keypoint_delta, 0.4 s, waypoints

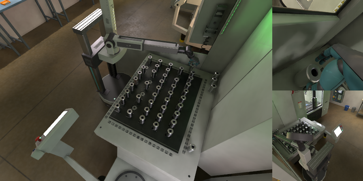R 639 1129 1123, 2 100 -1, 100 -2 -9, 60, tips 15 11 122, 23 85 123, 6 86 123, -8 31 78, -18 32 70. Base. Camera 1216, 0 83 56, 100 0 0

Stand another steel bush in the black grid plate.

R500527500505500500494500501t500502500i500499500m500496500r500500499l500500501 B500500500
